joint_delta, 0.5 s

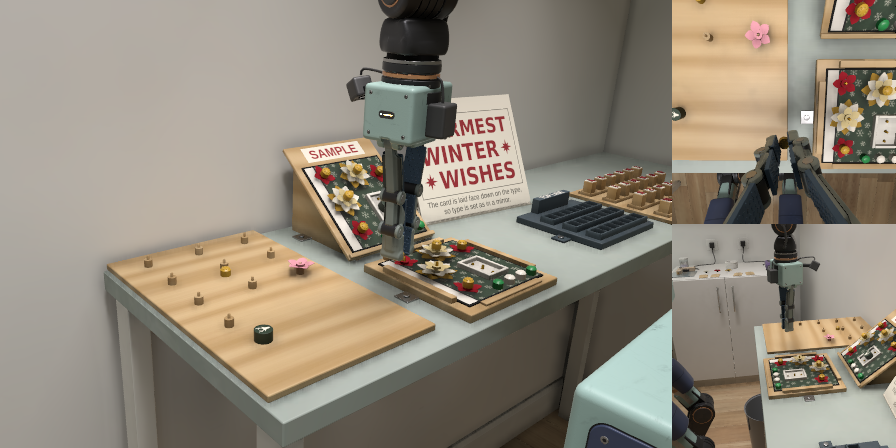R joints 20 30 2 114 -2 36 -28, 448 -135 94, -1 1 -100, 19 -98 -1, 13. Torso joints 372. Base. Camera 1 422 363, 66 -67 -34, -70 -71 4

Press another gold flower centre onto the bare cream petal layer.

R595579494400497519401487 B500500500
